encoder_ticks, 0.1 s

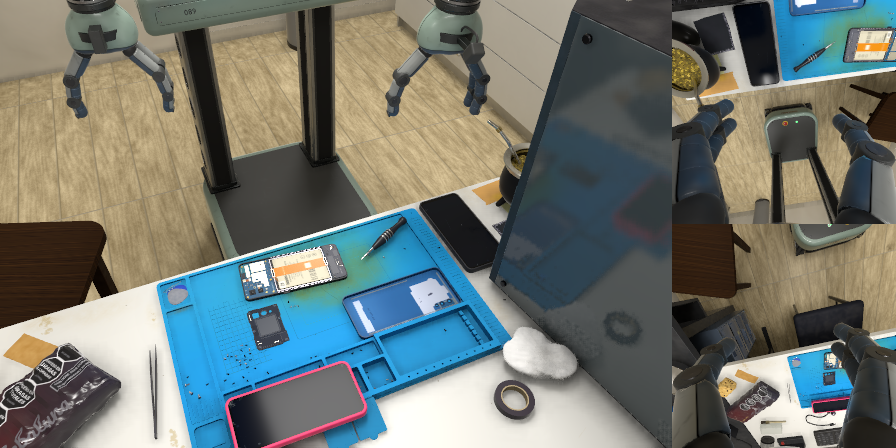R joints 25 101 57 0 -100 -104, 477 -367 219, 1 -1 -100, 18 98 -1, 109, tips 0 -64 146, 12 62 147, -12 62 147. L joints -8 98 191 4 -97 89, 647 63 212, -1 -8 -100, -17 -98 8, 110, tips 0 64 146, 12 -63 147, -12 -63 147. Torso joints 624. Camera 1240 -338 660, -65 27 -71, 38 93 0
2328,3195,57,2045,906,865,109,0,-64,146,12,62,147,-12,62,147,1953,3159,191,2098,939,3065,110,0,64,146,12,-63,147,-12,-63,147,624

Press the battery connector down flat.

2292,3167,70,2040,948,1151,94,0,-58,145,12,52,147,-12,52,147,1976,3149,196,2202,948,2830,94,0,58,146,12,-52,147,-12,-52,147,624
